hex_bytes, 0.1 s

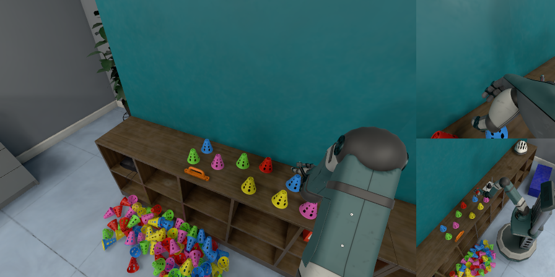R 427 669 579, -21 57 80, 97 0 26, 46, tips 15 16 124, 21 77 125, 4 78 125. Base. Camera 834, 0 65 76, 100 0 0

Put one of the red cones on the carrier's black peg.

8637B290A84D80F7E785D800800800800800800800800800800800800
